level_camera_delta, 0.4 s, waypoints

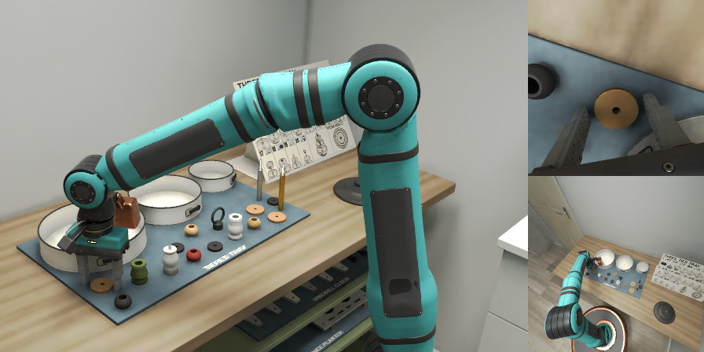R -300 721 979, 0 100 0, -98 0 17, 58. Camera 1497, 2 43 90, 100 -4 0

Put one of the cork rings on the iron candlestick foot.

R500503500500500500460
